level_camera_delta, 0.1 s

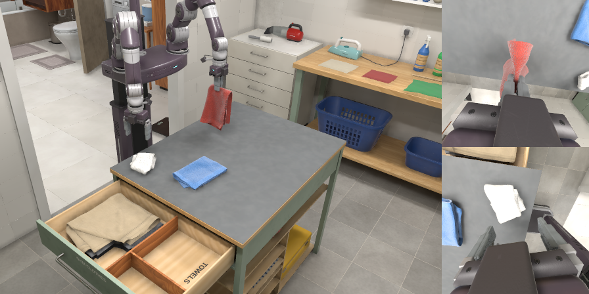R -343 918 1574, 0 100 0, -94 0 34, 92. L 20 793 1858, 1 100 0, -62 0 -79, 10. Base. Camera 1911, 2 52 85, 100 -4 0

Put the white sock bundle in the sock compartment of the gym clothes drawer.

R504513495500497500500 L500500500500500500496
